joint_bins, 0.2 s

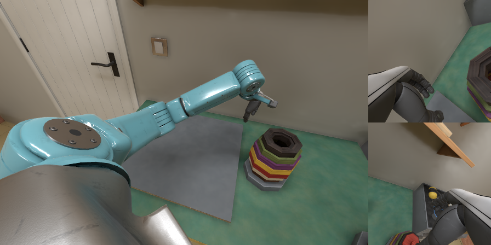R joints 115 19 -67 79 70 -103 55, 540 -89 520, 0 0 -100, 100 0 0, 96, tips 15 -12 123, 21 106 124, 4 106 125. L joints 53 37 -32 92 28 -88 39, 598 319 217, 1 2 -100, -96 -27 -1, 39, tips 15 -20 124, 21 -74 125, 5 -74 125. Torso joints 354. Base. Camera 103 67 618, 45 60 -66, 80 -60 0

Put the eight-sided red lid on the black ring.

128 128 128 128 128 128 128 255 128 128 128 128 128 128 128 128 128 109 146 139 136 125 138 135 105 128 128 128 128 128 128 128 128 128 128 128 128 128
